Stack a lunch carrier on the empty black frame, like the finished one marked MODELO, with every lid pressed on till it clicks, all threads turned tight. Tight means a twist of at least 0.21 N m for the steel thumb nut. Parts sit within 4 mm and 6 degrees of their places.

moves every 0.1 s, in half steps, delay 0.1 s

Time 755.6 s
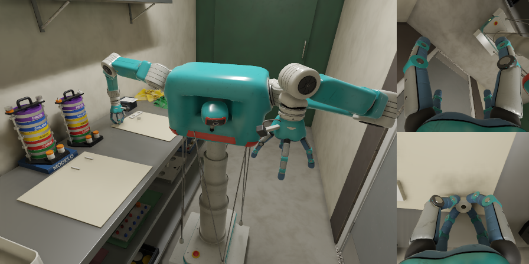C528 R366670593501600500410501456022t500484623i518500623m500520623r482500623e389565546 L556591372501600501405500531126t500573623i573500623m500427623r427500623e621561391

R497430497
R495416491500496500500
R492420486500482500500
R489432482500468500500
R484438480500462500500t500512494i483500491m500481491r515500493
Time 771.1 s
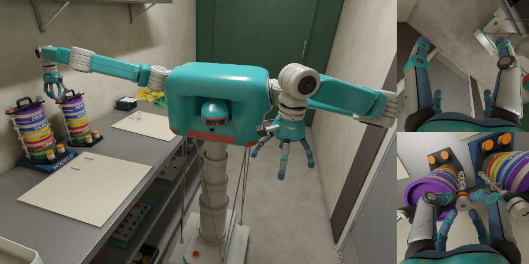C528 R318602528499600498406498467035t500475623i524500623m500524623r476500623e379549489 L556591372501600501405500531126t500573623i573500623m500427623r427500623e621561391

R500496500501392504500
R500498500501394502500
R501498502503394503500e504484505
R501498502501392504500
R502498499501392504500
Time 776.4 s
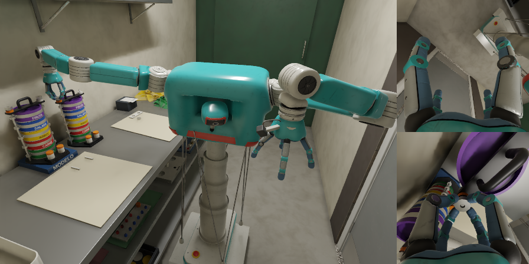C528 R318602528499600498590500456026t500480622i520500623m500520623r480500623e377558487 L556591372501600501405500531126t500573623i573500623m500427623r427500623e621561391

R501496502
R502496501500500500500t500498500i502500500m500502500
Ri502500500m500502500r498500500
Rt500498500i503500500m500502500r498500500
Rm500502500r498500500
Rr498500500
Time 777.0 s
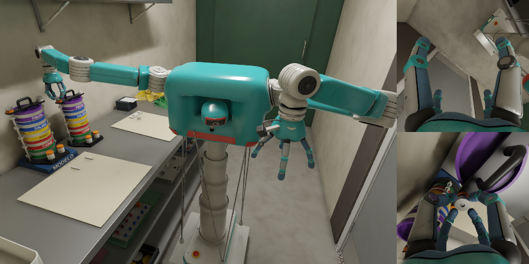C528 R318602528499600498590500456033t500477623i523500623m500523623r477500623e377558487 L556591372501600501405500531126t500573623i573500623m500427623r427500623e621561391

R499500502
Rm500501500
R501500502
Ri502500501
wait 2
R501496502500484500500i502500501
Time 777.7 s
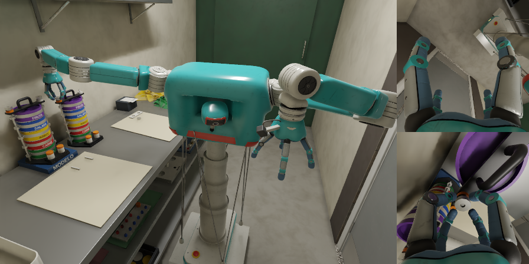C528 R318602527499600498590500456034t500476623i523500623m500524623r476500623e377558487 L556591372501600501405500531126t500573623i573500623m500427623r427500623e621561391

R501496502500464500500
R501496504499434502500e501488504
R499498504499408504500i503500500
R501498502501396504500i502500500
R500498500501394504500
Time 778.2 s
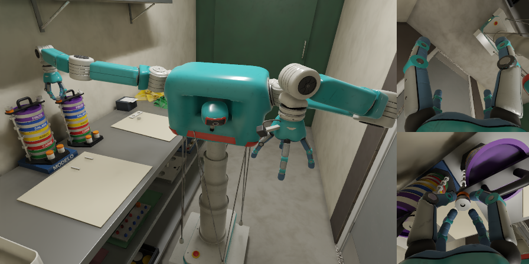C528 R318602528499600498598501521034t500476623i525500623m500524623r476500623e377556487 L556591372501600501405500531126t500573623i573500623m500427623r427500623e621561391

R500498500501394502500i499500500e504492501
R501498502501394502500
R501498502501392504500
R501498502501392504500
R500498500501392504500e502486501
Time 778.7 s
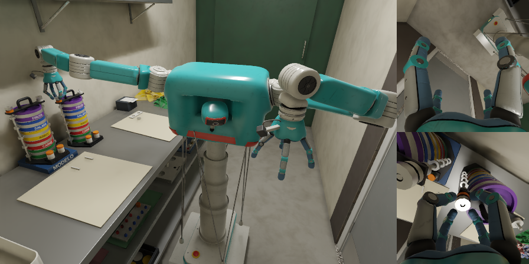C528 R318602528499600498535502594032t500476623i524500623m500523622r476500623e377555488 L556591372501600501405500531126t500573623i573500623m500427623r427500623e621561391

R501498502501394504500m500502501
R501498504501394502500
R501498504501392502500
R500498500501394504500
R500498500501394504500t500499501e502486501
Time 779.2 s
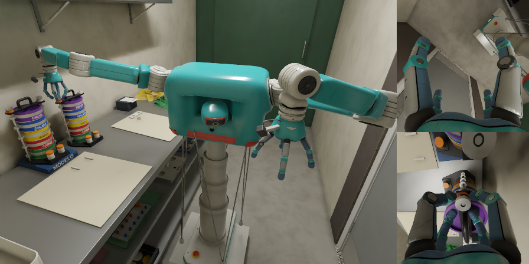C528 R318602528500600498448502586034t500476623i524500623m500524623r476500623e378553488 L556591372501600501405500531126t500573623i573500623m500427623r427500623e621561391

R501496502501392502500
R501496502501392502500
R501498502501394504500
R499500502501394504500e504486505
R499498502501392504500
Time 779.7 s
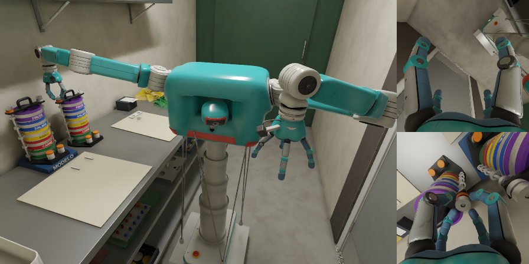C528 R318602528499600498400499503035t500475624i524500623m500524623r477500623e379549489 L556591372501600501405500531126t500573623i573500623m500427623r427500623e621561391

R501496502501392502500
R501498502501392502500
R500498500501392504500e504484505
R500498500501394504500
R502496501501394504500
